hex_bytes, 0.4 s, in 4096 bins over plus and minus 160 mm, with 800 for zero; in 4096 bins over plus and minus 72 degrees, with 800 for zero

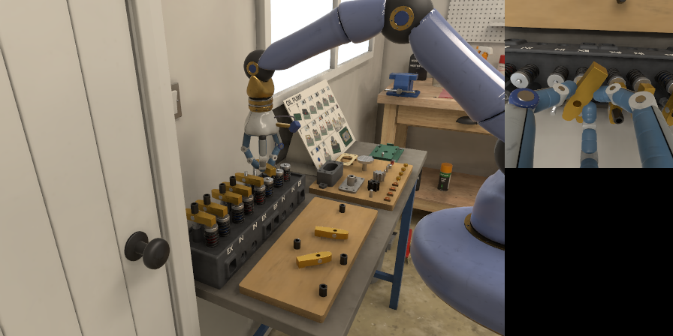R 12 395 919, 0 100 0, -84 0 -54, 19, tips 0 -24 146, 11 8 144, -12 8 144. Base. Camera 594, -1 40 92, 100 3 0

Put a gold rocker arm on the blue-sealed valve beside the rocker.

5426C27C47F9802583F908007E280C80F8038047F1803802800800800
